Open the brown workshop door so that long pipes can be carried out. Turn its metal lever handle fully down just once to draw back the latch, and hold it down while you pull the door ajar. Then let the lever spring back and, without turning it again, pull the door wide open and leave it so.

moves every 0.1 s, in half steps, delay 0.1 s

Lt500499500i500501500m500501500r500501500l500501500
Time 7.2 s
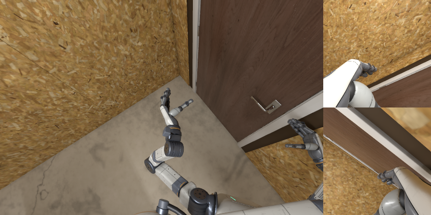C567 R612699287409495541541500591096t515488623i521606624m504606625r487607622l472604602e630750200 L494658324558501582581484443096t515512623i521394624m504394625r487393622l472396602e457714259

R502500486500498500500 L509508510497502504500t500497501i500502501r500502500l500501501
R508502465498494498500 L522522524496506512500t500488503i500507502m500506500r500505500l500503502
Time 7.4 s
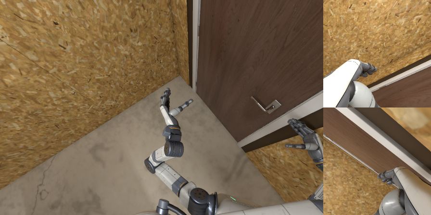C567 R612699285409495540540500591096t515488623i521606624m504606625r487607622l472604602e630750199 L495659325558503581580484443096t515511623i521396625m504394625r487394622l472397603e458714260

R513502445498490498500 L537534536495510519500t500497501i500503501m500504500
R518502430498488498500 L549544545492514525500t500499500i500502500m500501500r500501500l500499500
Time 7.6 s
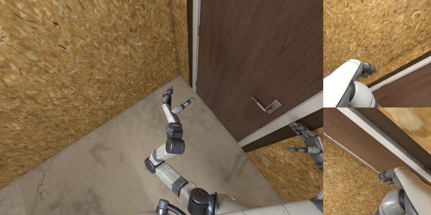C567 R613699279407497537537501593096t515488623i521606624m504606625r487607622l472604602e631750195 L499663328561509579579489440091t515504625i521400626m504398625r488398622l472398604e458715260

R519504420498486498500 L557550548491514529500t500499500i500501500m500501500r500503500l500503501
R519504412496482497500 L564552545492516533500t500487502i500506501m500504500r500506500l500505502
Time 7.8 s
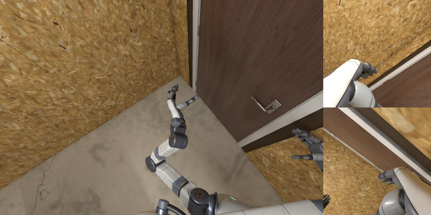C567 R615700273406498534534501594096t515488623i521606624m504606625r487607622l472604602e631750192 L503667332563516576577493437093t515506625i521400626m504398625r487398622l472398604e459715261

R517504410497480495500 L568550540494518534500t500496500i500505500m500505500r500505500l500504502
R517506412497478495500 L569548534497516532500m500505500r500504500l500501500
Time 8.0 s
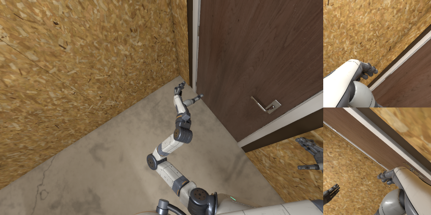C567 R617700260404500526526502596096t515488623i521606624m504606625r487607622l472604602e630749185 L513675338565529570572504431080t515498626i521404626m504401625r488403622l473405607e462715264

R514506415497478495500 L568548528499516532500t500503498i500501499m500505500r500504500l499500500
R511506423497478495500 L569546524499518532500t500500499i500503500m500505500r500505500l500501500
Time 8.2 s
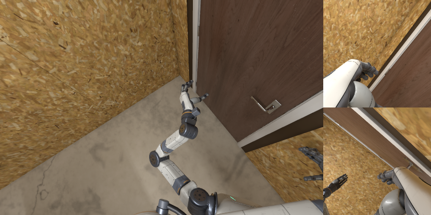C567 R619701251402502519519504598096t515488623i521606624m504606625r487607622l472604602e630748181 L520680342565537566567512427081t515501625i521405626m504404625r488405622l473407608e465715267

R508504437497478495500 L570544520499518530500t500497500i500504500m500505500r500504500l500501500
R506504450499480496500 L570542516501518531500t500496500i500502500m500501500r500505500l500502501
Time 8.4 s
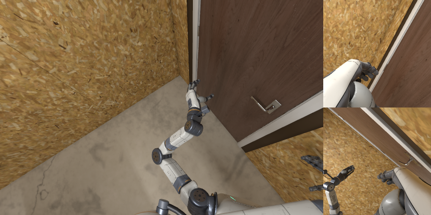C567 R619702243401504511511505599096t515488623i521606624m504606625r487607622l472604602e631747179 L528686344565546561560519422077t515500624i521408626m504408625r488408622l473410609e469716270

R503504470498486498500 L571542512503518531500t500483500i500508500m500504500
R500502488 L572540508505518533500t500496500i500504500m500505500r500504500
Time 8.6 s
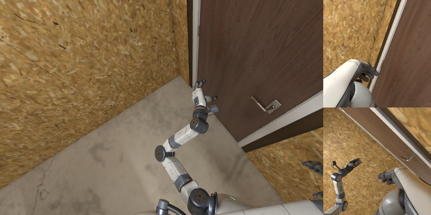C567 R620702239400505506506505600096t515488623i521606624m504606625r487607622l472604602e632746178 L536691345563553557552527419070t515494625i521410626m504408625r488411621l473411609e472717272

L570538504505518533500t500498500i500504500r500503500l500501500e533496522
L569536501507518532500t500499500i500501500m500501500r500505500l500503500e529496519
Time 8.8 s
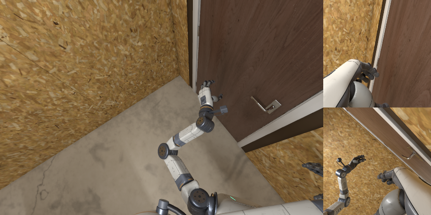C567 R620702239400505505505505600096t515488623i521606624m504606625r487607622l472604602e632746178 L544695346559560554542534416064t515492625i521413626m504412625r488412621l473411609e476717275

L567534499507518530500t500487499i500506500m500502500l500503500e532500517
L565534497507518530500t500495500i500503500m500502500r500504500l500503500e534500516
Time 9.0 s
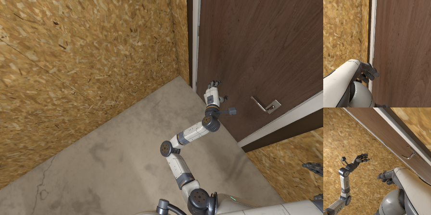C567 R620702239400505505505505600096t515488623i521606624m504606625r487607622l472604602e632746178 L551699346555566552532541414059t515488625i521415626m504413625r488416621l473413609e479716277

L566532493509518530500t501485498i500510499m500508499l500503500
L564532490509518530500t500499500i500501500m500501500r500504500l500504500
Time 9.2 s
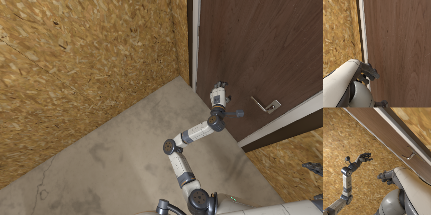C567 R620702239400505505505505600096t515488623i521606624m504606625r487607622l472604602e632746178 L558703345551570550521547414050t515482624i521419625m504416625r488417622l473415609e483716278

L563530488511518530500t500494499i500504500m500502500
L561528488511518530500t499505500m500501500r500501500l500501500
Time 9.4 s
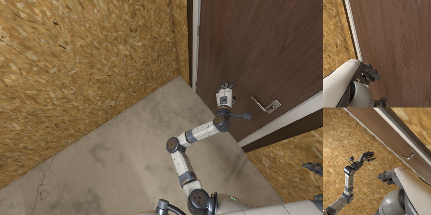C567 R620702239400505505505505600096t515488623i521606624m504606625r487607622l472604602e632746178 L565707344546574550509552415046t516479624i521420625m504417625r488420622l473418609e487717280

L561528486511518530500t499504500m500505500r500503500l500502500
L559526483514518529500t500505501m500505500r500502500
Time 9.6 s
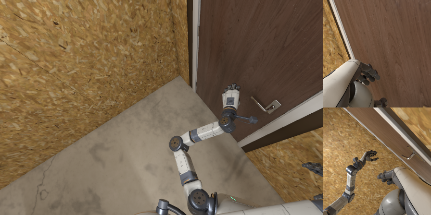C567 R620702239400505505505505600096t515488623i521606624m504606625r487607622l472604602e632746178 L571710343540577550497555417046t515481624i521422625m504419625r488420622l473418609e491716281

L558526481516518527500e531494509
L554524481516518527500e529490509
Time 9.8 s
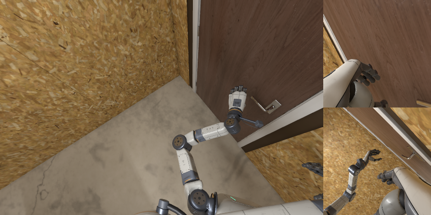C567 R620702239400505505505505600096t515488623i521606624m504606625r487607622l472604602e632746178 L578713341535578552485559421047t515484624i521423625m504422625r488422622l473420609e495716282

L554524481515518529500
L552522478516516527500
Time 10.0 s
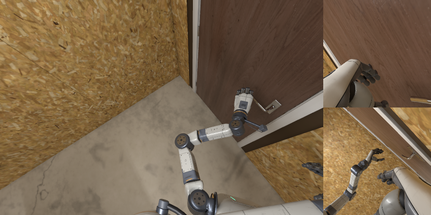C567 R620702239400505505505505600096t515488623i521606624m504606625r487607622l472604602e632746178 L584716339529579554473561426047t515484625i521423625m504422625r488422622l473420609e498715283

L551520476516516527500
L551520476518518527500
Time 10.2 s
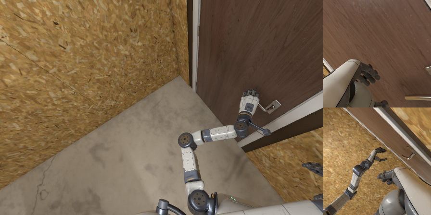C567 R620702239400505505505505600096t515488623i521606624m504606625r487607622l472604602e632746178 L589718337524578558462562432047t515484625i521423625m504422625r488422622l473420609e502715284

L548520478518518527500
L547518475518518525500
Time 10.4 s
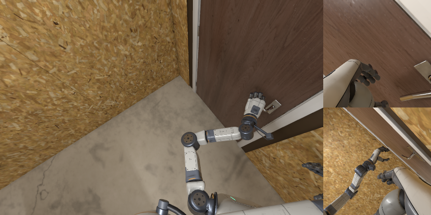C567 R620702239400505505505505600096t515488623i521606624m504606625r487607622l472604602e632746178 L595720334520576561451562439047t515484625i521423625m504422625r488422622l473420609e506714284

L543516475516516523500e528488505
L536516478516514523500
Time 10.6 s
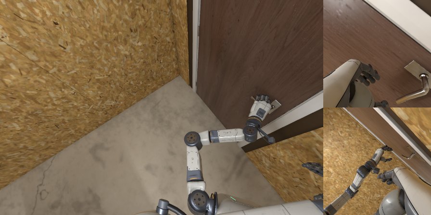C567 R620702239400505505505505600096t515488623i521606624m504606625r487607622l472604602e632746178 L599722332517574565441561446047t515484625i521423625m504422625r488422622l473420609e509713284

L532514481515512519500
L525510484512510514500
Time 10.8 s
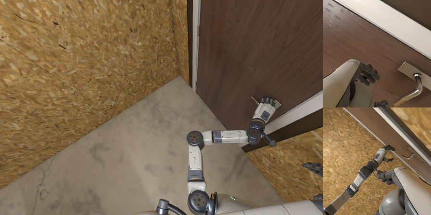C567 R620702239400505505505505600096t515488623i521606624m504606625r487607622l472604602e632746178 L603723330514571569434559453047t515484625i521423625m504422625r488422622l473420609e512712285

L514506490507506509500
L507502497
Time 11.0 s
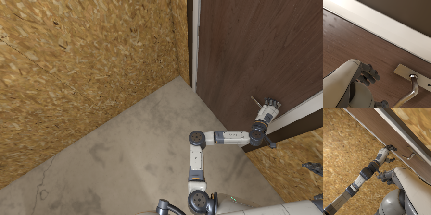C567 R620702239400505505505505600096t515488623i521606624m504606625r487607622l472604602e632746178 L605724329513570571431557456047t515484625i521423625m504422625r488422622l473420609e513712285

hold
hold
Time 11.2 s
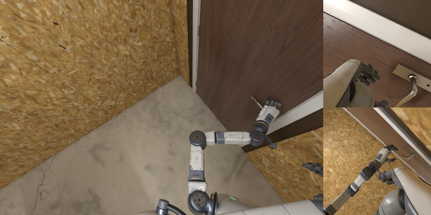C567 R620702239400505505505505600096t515488623i521606624m504606625r487607622l472604602e632746178 L605724329513570571431557456047t515484625i521423625m504422625r488422622l473420609e513712285

hold
R500506500e497508506 L498504500
R500520500e497522506 L498520500e498518500
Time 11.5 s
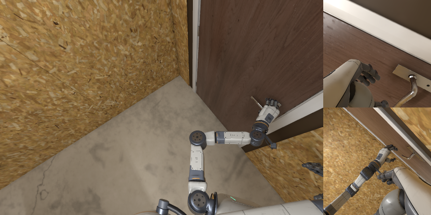C567 R620702239400505505505505600096t515488623i521606624m504606625r487607622l472604602e632746178 L605724329513570570431557456047t515484625i521423625m504422625r488422622l473420609e513712285

R500534500e498536502 L500536500e498534500
R500544500e498542498 L500544500e500542500
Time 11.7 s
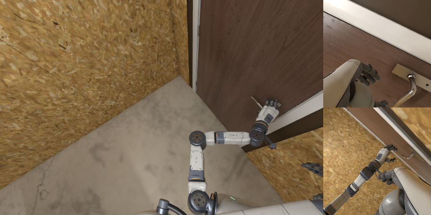C567 R620705239400505505505505600096t515488623i521606624m504606625r487607622l472604602e631750179 L605727329513570570431557456047t515484625i521423625m504422625r488422622l473420609e513716284

R500546500e498544498 L500546500e500544500
R500538500e502540500 L500538500e500540500
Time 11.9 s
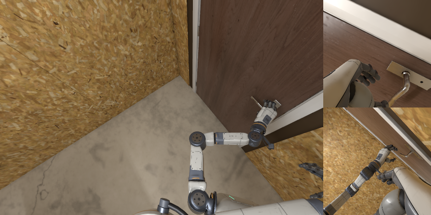C567 R620709239400505505505505600096t515488623i521606624m504606625r487607622l472604602e631753179 L605731329513570570431557456047t515484625i521423625m504422625r488422622l473420609e513718284

R500524500e506528501 L500524500e500528502
hold
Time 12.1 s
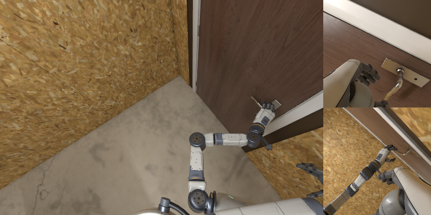C567 R620714239400505505505505600096t515488623i521606624m504606625r487607622l472604602e632759179 L605737329513570570431557456047t515484625i521423625m504422625r488422622l473420609e513724285

hold
hold
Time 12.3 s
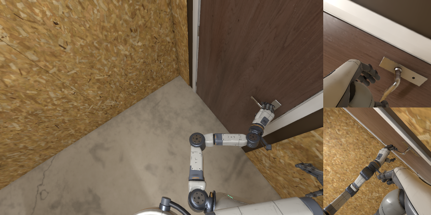C567 R620715239400505505505505600096t515488623i521606624m504606625r487607622l472604602e632759179 L605737329513570570431557456047t515484625i521423625m504422625r488422622l473420609e513724285

hold
L501516518502500500500
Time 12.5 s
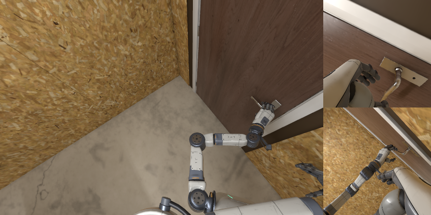C567 R620715239400505505505505600096t515488623i521606624m504606625r487607622l472604602e632759179 L605737329513570570431557456047t515484625i521423625m504422625r488422622l473420609e513724285

L504532539
L507542546
